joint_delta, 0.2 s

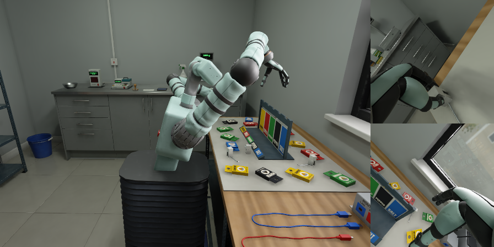R joints 156 51 -88 85 -110 111 -149, 485 -29 380, 0 0 -100, 100 0 0, 81, tips 13 -10 103, 18 89 104, 3 90 105. L joints 86 142 -94 124 85 -73 112, 295 620 47, 0 0 -100, -24 -97 0, 15, tips 13 -25 105, 17 -52 105, 3 -52 105. Torso joints 142. Base. Camera 105 -1025 538, -2 94 -33, 100 2 0

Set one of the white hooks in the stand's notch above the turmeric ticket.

R500500500500500500500500 L498506515500517490492486t502480493i500514495m500506497
